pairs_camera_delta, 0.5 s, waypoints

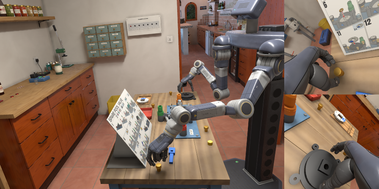R 370 -33 1749, 9 94 34, -100 8 5, 94, tips 15 -8 124, 24 99 125, 6 102 125, -10 41 66, -21 39 60. L 74 300 941, 10 94 34, 94 -20 27, 38, tips 15 -20 125, 23 -73 126, 7 -73 126, -10 -40 66, -21 -39 59. Base. Camera 659, -10 -93 -34

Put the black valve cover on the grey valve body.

R: position x=+2 y=+12 z=+5 rotation rx=+0.4 ry=+0.0 rz=-0.2 grip=-46 thumb thumb_x=+0 thumb_y=+22 thumb_z=+1 index index_x=+0 index_y=-21 index_z=+0 middle middle_x=+0 middle_y=-22 middle_z=+0 ring ring_x=+0 ring_y=+0 ring_z=-1 little little_x=+0 little_y=+0 little_z=+1 | L: position x=+0 y=+0 z=+0 grip=+1 thumb thumb_x=+0 thumb_y=+0 thumb_z=+0 index index_x=+0 index_y=+0 index_z=+0 ring ring_x=+0 ring_y=+0 ring_z=+0 little little_x=+0 little_y=+0 little_z=+0 | base forward=+0 left=+0 turn_left=+0.0
